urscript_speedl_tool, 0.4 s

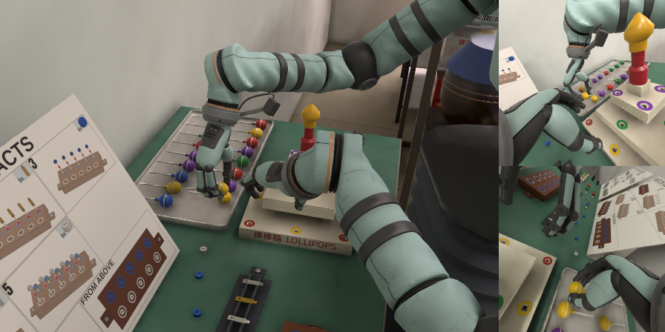R -39 537 772, 17 98 13, -56 20 -80, 18, tips 13 23 104, 21 53 106, 6 54 105. L 56 498 689, 14 90 42, 89 7 -44, 58, tips 13 -6 104, 20 -75 106, 5 -77 105. Base. Camera 1398, 1 54 84, 100 -2 0

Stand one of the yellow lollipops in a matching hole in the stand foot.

speedl(in_tool([0.001, -0.125, -0.109, 0.28, 0.55, -0.25]), a=5) # right
rq_move(246) # right
set_thumb([0.000, 0.000, 0.000]) # right
set_index([0.000, 0.000, 0.000]) # right
set_middle([0.000, 0.000, 0.000]) # right
speedl(in_tool([0.048, -0.021, -0.022, -0.21, -0.40, 0.59]), a=5) # left
rq_move(144) # left
set_thumb([0.000, -0.020, 0.000]) # left
set_index([0.000, 0.032, 0.001]) # left
set_middle([0.000, 0.023, 0.000]) # left
set_base([0.000, 0.000, 0.000])
